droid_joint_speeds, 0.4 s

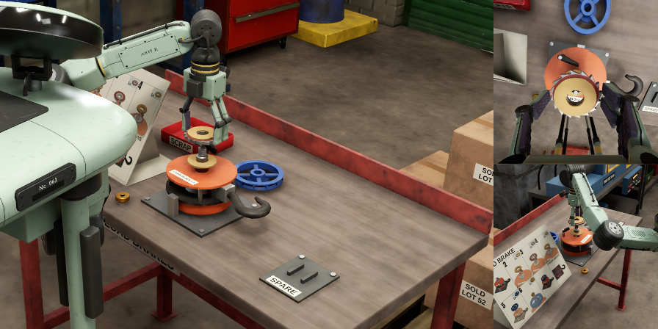R joints -54 109 64 99 -115 -111 128, 666 0 198, -1 -1 -100, -4 -100 1, 86. Torso joints 608. Base. Camera -751 -965 1009, 76 45 -46, 53 -84 5

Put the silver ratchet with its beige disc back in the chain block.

[-0.09, 0.05, 0.15, 0.11, -0.04, 0.19, 0.03, 0.36, 0.002, 0.000, 0.000, 0.000]
